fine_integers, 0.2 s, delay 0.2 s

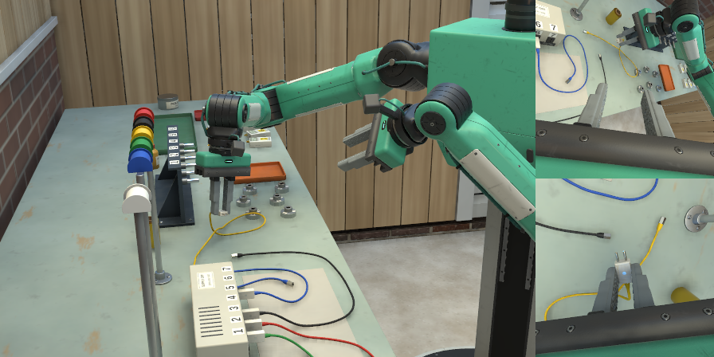R 503 -447 105, 22 6 -97, 92 -33 19, 17. L 503 -122 296, -5 -86 -51, -76 -30 58, 42. Camera 1476 520 700, -71 -61 -36, -64 77 -3
50311,-44749,10464,24770,17660,3232,1671,50298,-12207,29552,19300,-9229,4646,4247

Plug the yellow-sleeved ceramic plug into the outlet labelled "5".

46484,-37518,16192,24269,18333,5963,0,46298,-20342,26212,19862,-6443,2647,2647
